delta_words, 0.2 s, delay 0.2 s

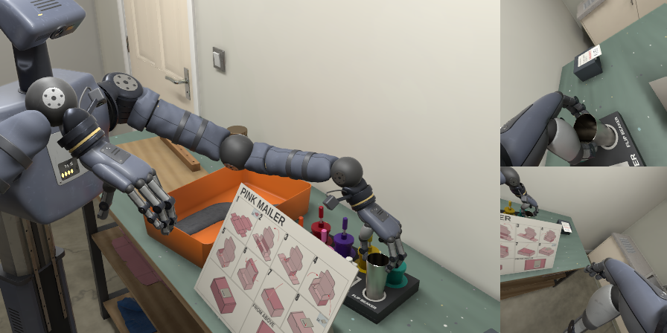R -192 462 758, 0 100 0, 97 0 -22, 96, tips 15 -12 123, 21 106 124, 4 106 125, -13 107 122, -28 104 102. L 286 769 1046, 1 100 0, -78 0 62, 46, tips 15 -15 125, 24 -76 125, 7 -76 125, -10 -43 56, -22 -42 51. Base. Camera 1783, -1 44 90, 100 2 0

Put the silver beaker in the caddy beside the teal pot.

R right 0 L down 10 close 15t501485498i499508499m500507498r500501500l501500500 B500500500
